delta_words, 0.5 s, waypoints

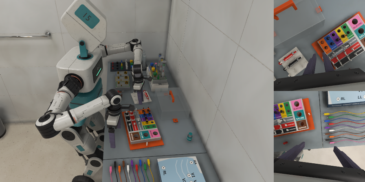R -95 826 750, 0 100 0, -13 0 -99, 128. L 49 899 1144, 12 99 -5, -25 -2 -97, 28. Base. Camera 994, 1 58 82, 100 -2 0

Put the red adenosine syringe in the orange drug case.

R right 0 L right 16 down 4 away 56 tipaway 1 ccw 38 tipleft 3
